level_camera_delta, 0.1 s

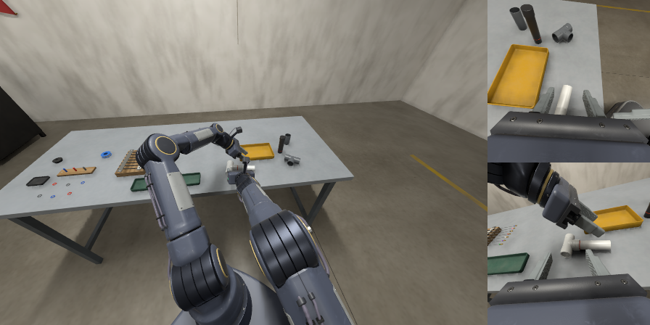R -36 563 557, -24 45 86, 97 14 20, 66. L 15 565 663, 67 73 12, 17 1 -99, 56. Camera 682, 0 68 74, 100 0 0

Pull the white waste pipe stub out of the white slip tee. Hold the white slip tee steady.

R472518527497515502500 L506520511500513503500
